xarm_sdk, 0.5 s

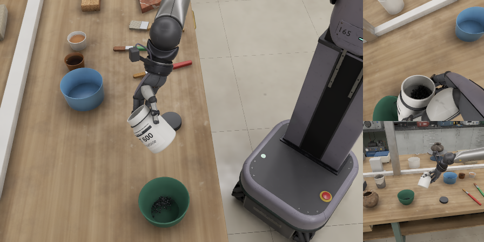R 612 -244 164, 59 66 -47, 12 -65 -75, 64, tips 14 2 105, 18 78 106, 3 79 105, -11 74 102. Camera 959 157 865, -46 -39 -80, -65 76 -1
arm.set_servo_cartesian([612.2, -243.9, 164.5, -122.1, -27.4, -25.7])
arm.set_gripper_position(675)
arm.move_thumb(13.5, 2.0, 104.9)
arm.move_index(17.6, 78.2, 105.5)
arm.move_middle(3.1, 79.0, 105.0)
arm.move_ring(-10.8, 74.3, 102.2)

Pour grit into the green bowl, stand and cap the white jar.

arm.set_servo_cartesian([573.9, -318.0, 153.8, -145.9, -38.9, -1.7])
arm.set_gripper_position(517)
arm.move_thumb(14.5, 32.0, 101.9)
arm.move_index(16.9, 60.5, 105.6)
arm.move_middle(3.2, 69.5, 105.2)
arm.move_ring(-10.4, 71.1, 102.2)
